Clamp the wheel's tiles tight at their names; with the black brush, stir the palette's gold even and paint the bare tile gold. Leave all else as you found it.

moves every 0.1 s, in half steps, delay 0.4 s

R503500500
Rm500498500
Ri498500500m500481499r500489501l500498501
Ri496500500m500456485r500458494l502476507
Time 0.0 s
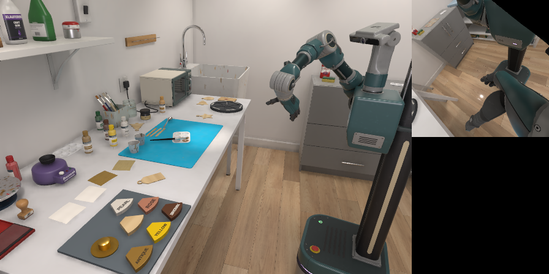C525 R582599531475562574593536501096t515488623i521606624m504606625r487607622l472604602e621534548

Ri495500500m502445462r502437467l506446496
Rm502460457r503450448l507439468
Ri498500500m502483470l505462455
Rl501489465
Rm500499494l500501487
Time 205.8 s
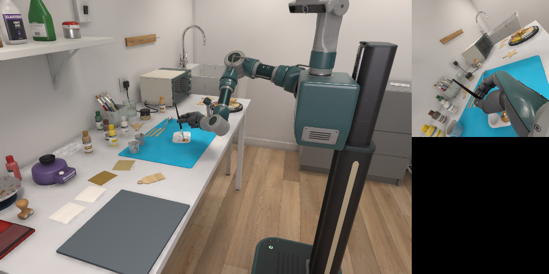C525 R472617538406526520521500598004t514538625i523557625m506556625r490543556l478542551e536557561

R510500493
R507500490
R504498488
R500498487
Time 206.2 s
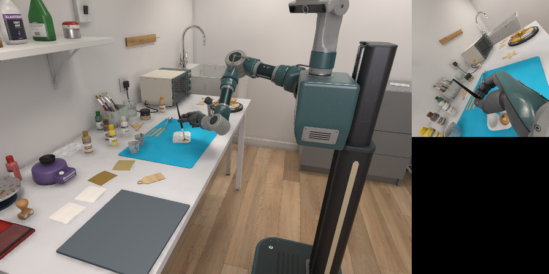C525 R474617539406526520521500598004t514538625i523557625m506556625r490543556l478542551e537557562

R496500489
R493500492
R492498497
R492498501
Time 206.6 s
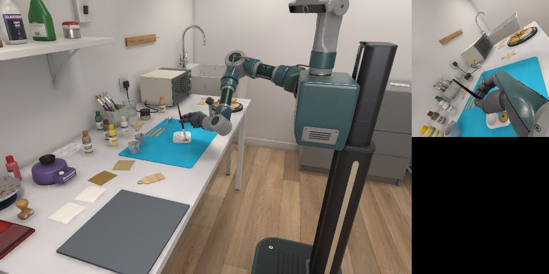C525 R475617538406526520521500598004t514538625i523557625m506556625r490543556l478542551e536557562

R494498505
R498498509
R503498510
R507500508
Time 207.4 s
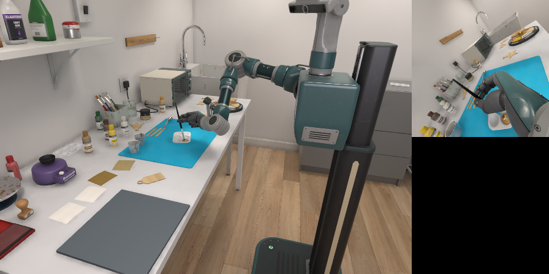C525 R473617539406526520521500598004t514538625i523557625m506556625r490543556l478542551e536557562

R506500492
hold
hold
hold
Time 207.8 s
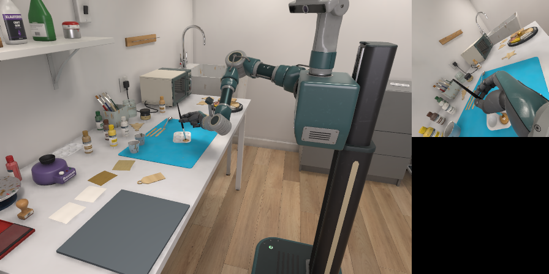C525 R475617538406526520521500598004t514538625i523557625m506556625r490543556l478542551e537557562

hold
hold
R500498493
R498498489
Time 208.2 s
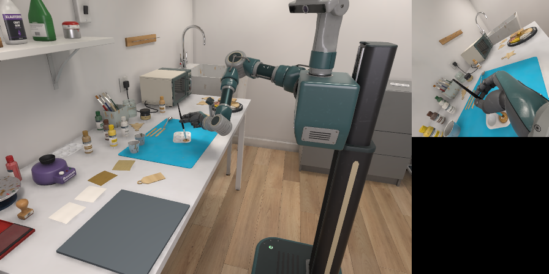C525 R475617538406526520521500598004t514538625i523557625m506556625r490543556l478542551e536557562

R496498489
R493500492
R490500497
R492500501
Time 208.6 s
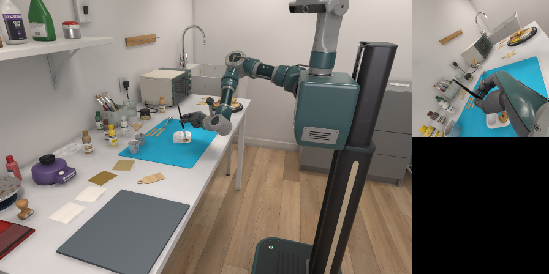C525 R475617537406526520521500598004t514538625i523557625m506556625r490543556l478542551e536557561

R494498505
R498498509
R504498508
R508498506
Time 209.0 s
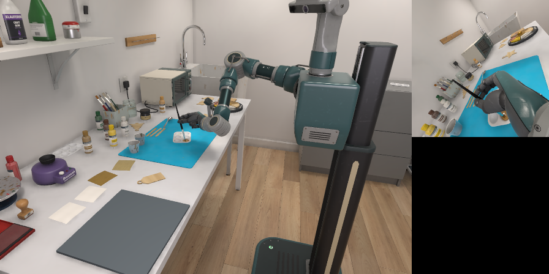C525 R473617537406526520521500598004t514538625i523557625m506556625r490543556l478542551e535558560

R509498502
R511500498
R509500494
R509500492
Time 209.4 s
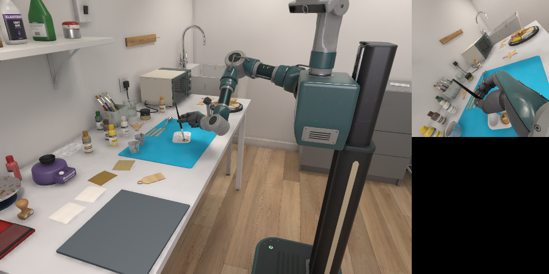C525 R473617539406526520521500598004t514538625i523557625m506556625r490543556l478542551e536557561

R504498488
R501498486
R496500489
R493500492
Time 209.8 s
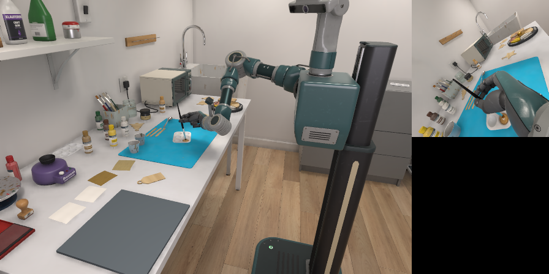C525 R475617538406526520521500598004t514538625i523557625m506556625r490543556l478542551e537557562

R491498498
R492498501
R499496504
R506494505
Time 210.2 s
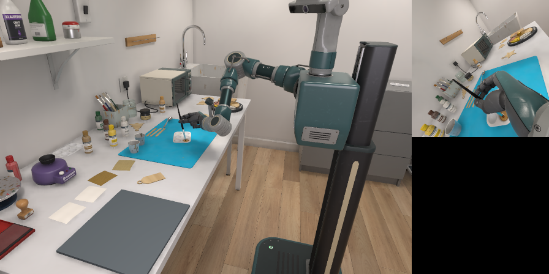C525 R474617537406526520521500598004t514538625i523557625m506556625r490543556l478542551e535558561

R508484503
R506476499
R507470500
R511470506
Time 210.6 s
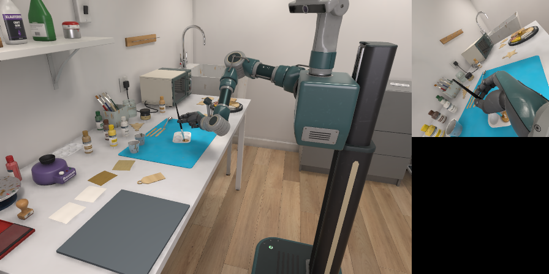C525 R473616538406526520521500598004t514538625i523557625m506556625r490543556l478542551e536557561

R519478514
R524488518e518484516
R516496512
R506498502
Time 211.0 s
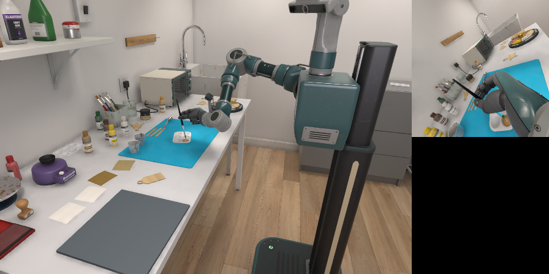C525 R475611539406526520521500598004t514538625i523557625m506556625r490543556l478542551e538553563

hold
hold
hold
R490506487
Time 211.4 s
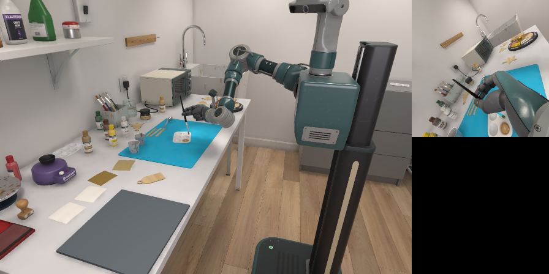C525 R478610542406526520521500598004t514538625i523557625m506556625r490543556l478542551e541551566

R480514477
R480524477
R488530486
R495526494
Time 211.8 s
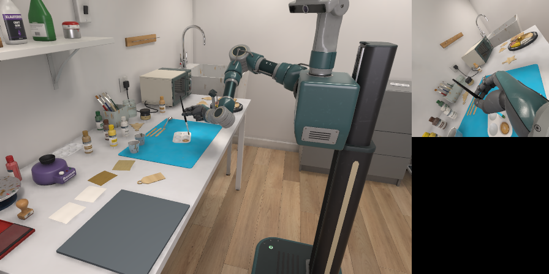C525 R477610541406526520521500598004t514538625i523557625m506556625r490543556l478542551e540552565

R501516496t500516494i500493498
R501506496
R498500496
R494498498
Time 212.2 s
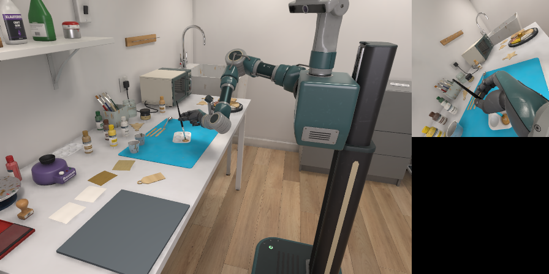C525 R474616538406526521521500598004t514538625i523557625m506556625r490543556l478542551e536556561

R495498504
R501498506
R505500506
R509500502
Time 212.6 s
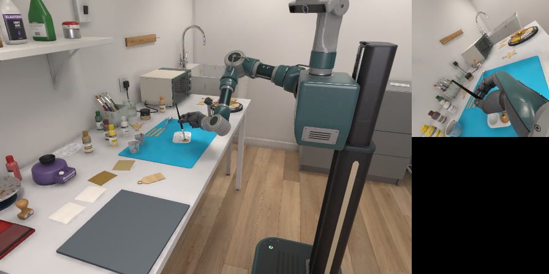C525 R473617537406526520521500598004t514538625i524556625m506556625r490543556l478542551e535557561

R511498498
R512500494
R509500492
R504498488
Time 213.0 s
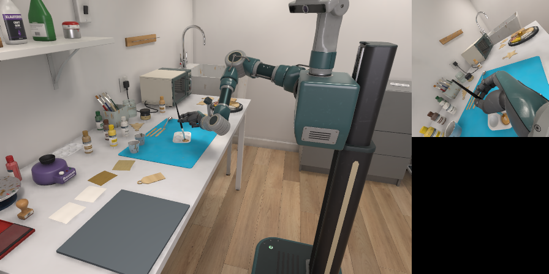C525 R473617539406526520521500598004t514538625i524556625m506556625r490543556l478542551e536557562

R500498487
R496500489
R493500492
R492498497
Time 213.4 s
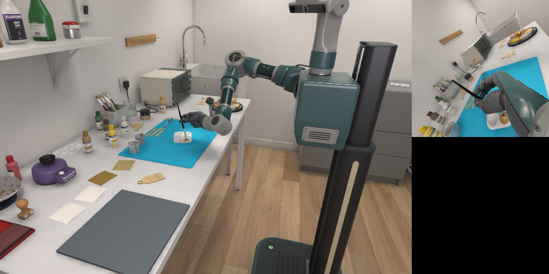C525 R475617538406526520521500598004t514538625i524556625m506556625r490543556l478542551e536557561

R492498501
R494498505
R497498508
R502498507t502516494
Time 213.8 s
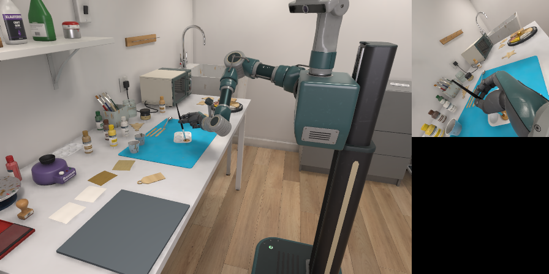C525 R474617536406526520521500598004t514538625i524556625m506556625r490543556l478542551e535557560

R507500508
R510500503
R511498498
R510498493
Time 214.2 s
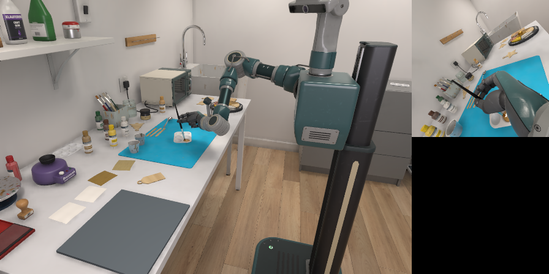C525 R473617538406526520521500598004t514538625i524556625m506556625r490543556l478542551e536557561

R509498492
R504500488
R500500487
R496500489
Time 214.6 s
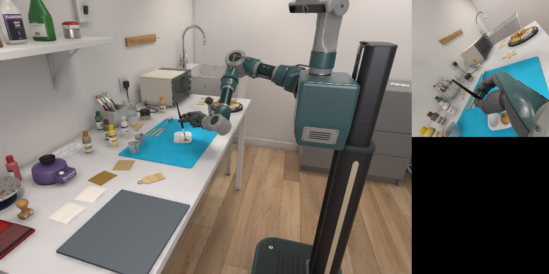C525 R475617538406526520521500598004t515538624i524556625m506556625r490543556l478542551e536557562

R493498492
R492498497
R492498501
R494498505
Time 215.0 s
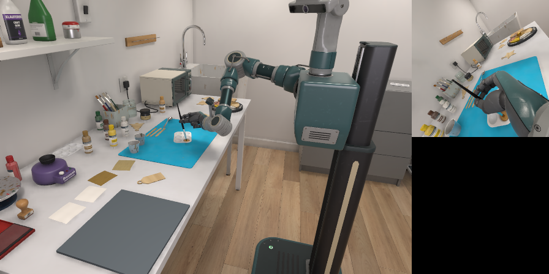C525 R474617537406526520521500598004t515538624i524556625m506556625r490543556l478542551e535557561

R497498508
R504500508
R507500508
R510498503
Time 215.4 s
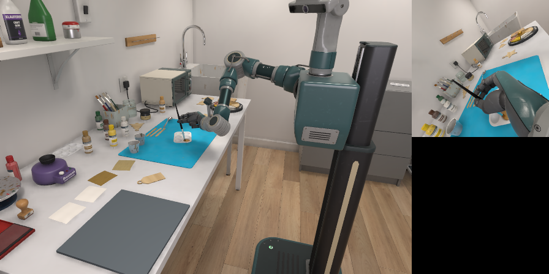C525 R473617537406526520521500598004t515538624i524556625m506556625r490543556l478542551e535557560

R511498498
R510498493i498493497
R507500490
R504500488
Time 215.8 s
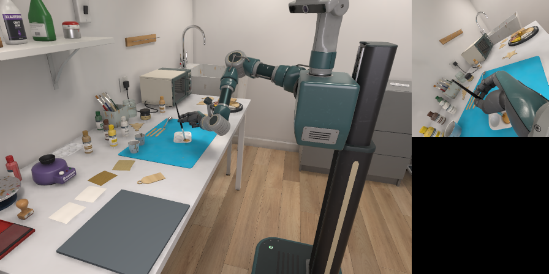C525 R474617539406526520521500598004t515538624i524556625m506556625r490543556l478542551e536557562

R501498488
R496498489
R493500492
R491500496
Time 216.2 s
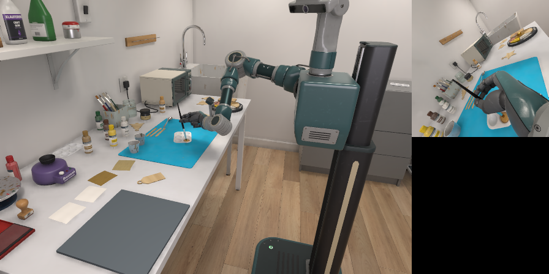C525 R475617538406526520521500598004t515538624i524556625m506556625r490543556l478542551e536557561

R492498501
R499496504
R508494506
R508484503
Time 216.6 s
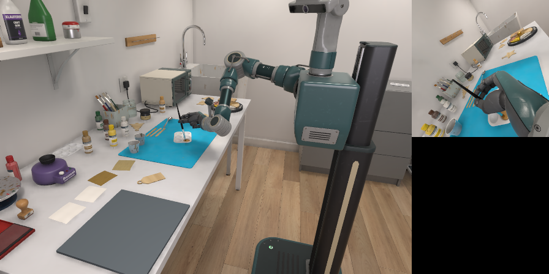C525 R473617536406526520521500598004t515538624i524556625m506556625r490543556l478542551e535557560

R504474501
R507470500
R512472504
R519480512
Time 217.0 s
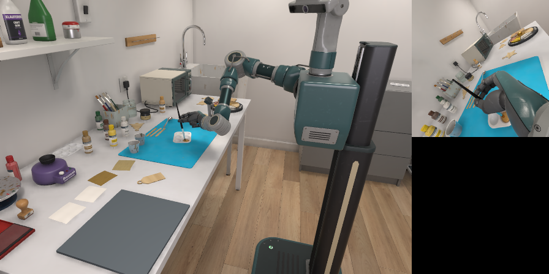C525 R474615538406526520521500598004t515538624i524556625m506556625r490543556l478542551e536556561

R524488515
R517496510
R508498503
hold
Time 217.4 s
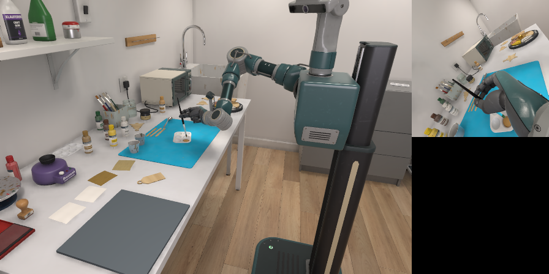C525 R476610539406526520521500598004t515538624i524556625m506556625r490543556l478542551e539552564

hold
hold
R509476512500502500500
R520456530498504499500
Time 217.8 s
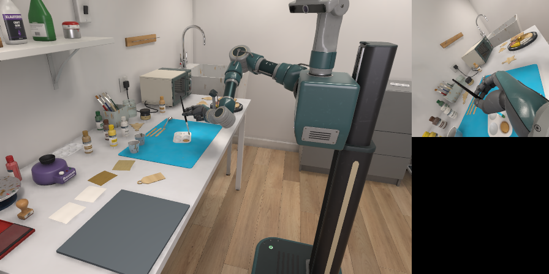C525 R478610541406526520521500598004t515538624i524556625m506556625r490543556l478542551e541552566

R541460566495512496500
R558482599495522494500e578478559
R566496618493530492500
R567498621490532493500
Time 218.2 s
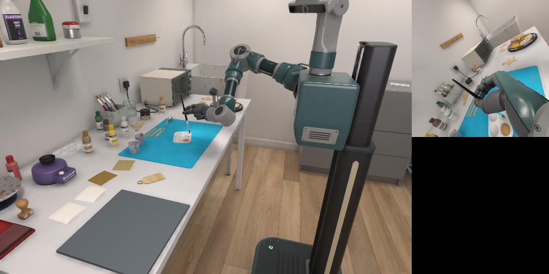C525 R480605544406526522522500597004t515538624i524556625m506556625r490543556l478542551e544548569

R567500623489534492500
R569500625490538490500
R570502623490540490500e593506536
R570502623489540492500e596522532
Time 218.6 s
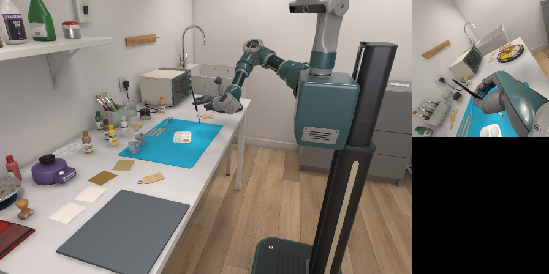C525 R493603568413533537541504591004t515538624i524556625m506556625r490543556l478542551e563546582

R572502624489542492500e593538530
R573502625488544489500e585548524
R573502625488542489500
R573502625490542490500
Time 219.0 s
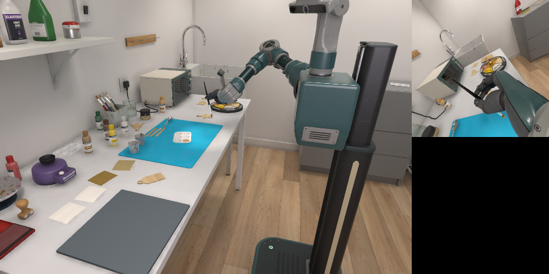C525 R507604596429542556564507576004t515538624i524556625m506556625r490543556l478542551e584548590

R574502624490540490500
R576502622490538490500
R578502622490538493500
R578502622490536493500i498492497
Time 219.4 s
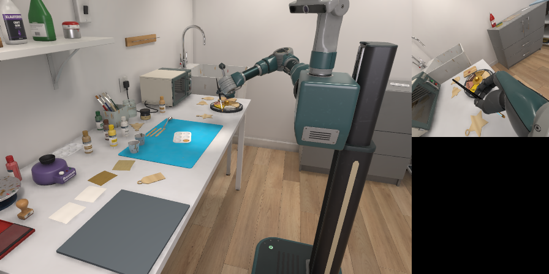C525 R524605624452552571585507552004t515538624i524556625m506556625r490543556l478542551e600556594

R575504619492532491500
R573506613493530492500
R562506594496522495500e483514502
R547504571498514496500e480512503
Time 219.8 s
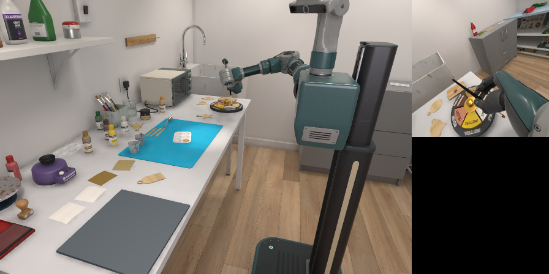C525 R541607651476560576596504527004t515538624i524556625m506556625r490543556l478542551e605559594

R525500536500508497500
R506496509
hold
hold
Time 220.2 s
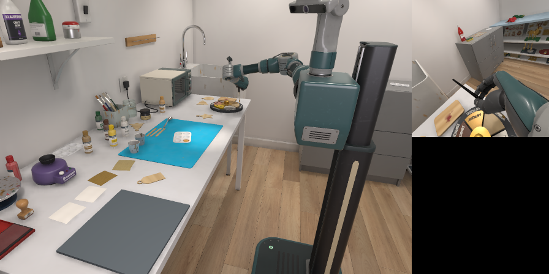C525 R554609671491564576599501511004t515538624i523557625m506556625r490543556l478542551e604561595

hold
hold
hold
hold
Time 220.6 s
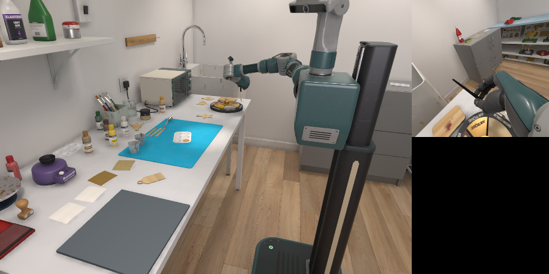C525 R556609674494565576600500508004t515538624i523557625m506556625r490543556l478542551e602561595

hold
R501496496
hold
R500498497
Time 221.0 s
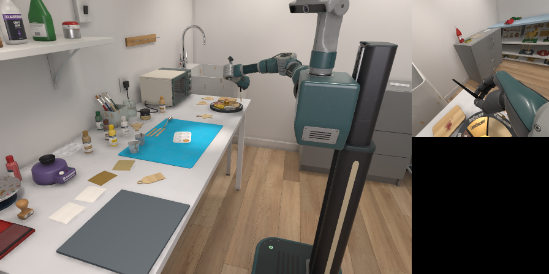C525 R555609674494564576600500509004t515538624i523557625m506556625r490543556l478542551e602561595

hold
R498504503
R490514513
R484520521
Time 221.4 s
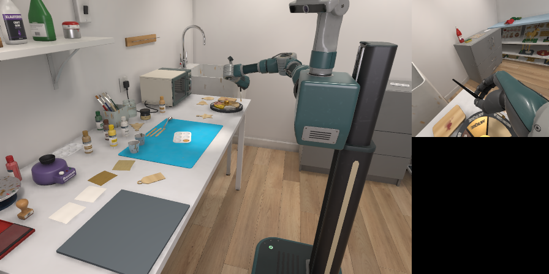C525 R555609674494564576600500509004t515538624i523557625m506556625r490543556l478542551e602561595

R484520521
R489514514
R496510505
R501508498
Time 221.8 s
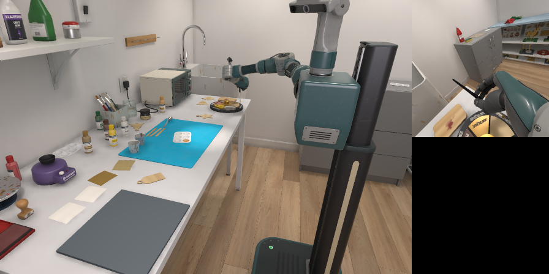C525 R553612677494564576600500509004t515538624i523557625m506556625r490543556l478542551e597561594

R504508495
R502506504
R501502516
R499498524
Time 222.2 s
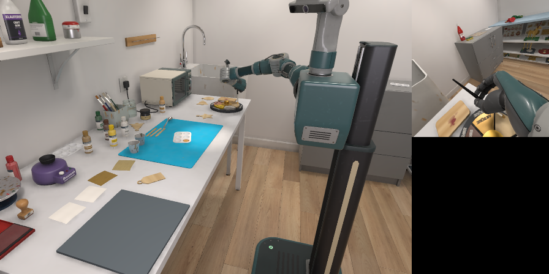C525 R551614679494564576600500509004t515538624i523557625m506556625r490543556l478542551e594562594

R500498527
R500494520
R501486508
R501484488
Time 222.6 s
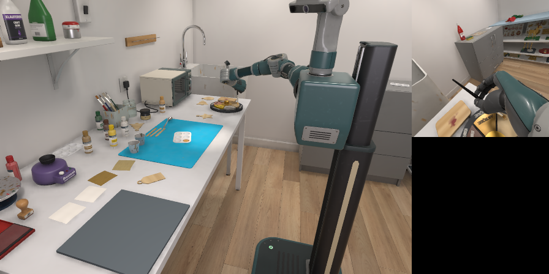C525 R551616682494564576600500508004t515538624i523557625m506556625r490543556l478542551e591563594

R503486467
R502492454
R505500451
R503508460
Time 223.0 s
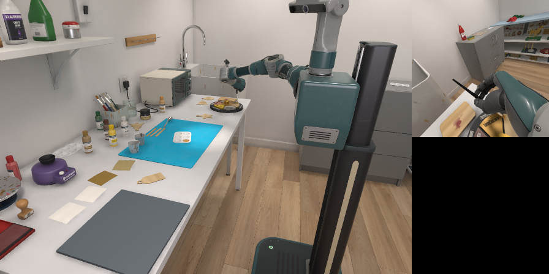C525 R551615685494564576600500509004t515538624i523557625m506556625r490543556l478542551e588563594

R501512478
R500510500
R500504517
R500500527
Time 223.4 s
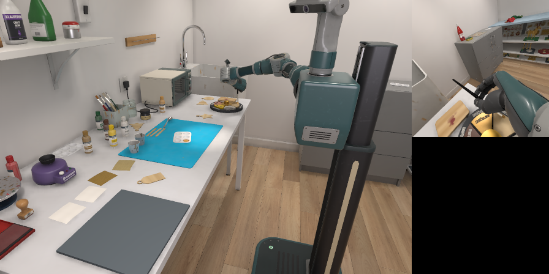C525 R551614677493564576600500509004t515538624i523557625m506556625r490543556l478542551e595562594

R498496529
R500496527
R500496527
R502494521
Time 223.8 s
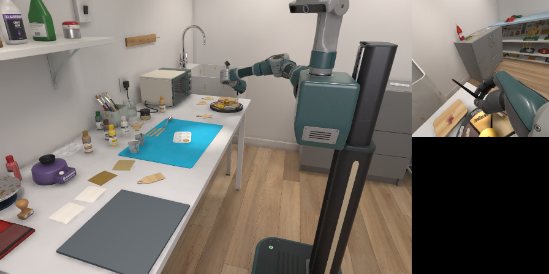C525 R551616678494564576600500509004t515538624i523557625m506556625r490543556l478542551e594563594

R501486508t501515495
R501484486
R500486457
R499494439
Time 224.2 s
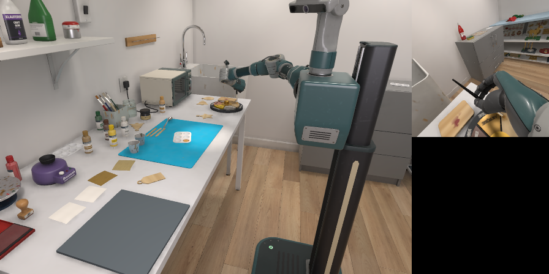C525 R551616685494565576600500509004t515538624i523557625m506556625r490543556l478542551e588564593

R498502433
R499506449e514492501
R499512474e500498500
R498510499
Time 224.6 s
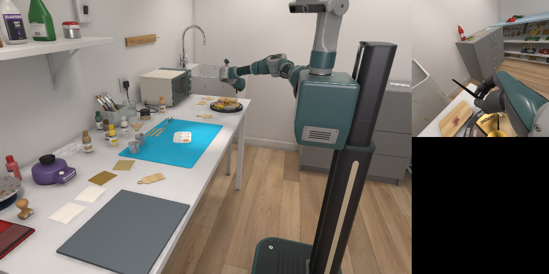C525 R550614678493564576600500509004t515537625i523556625m506556625r490543556l478542551e593562594

R500506517
R499498524
R500496527
R500496527
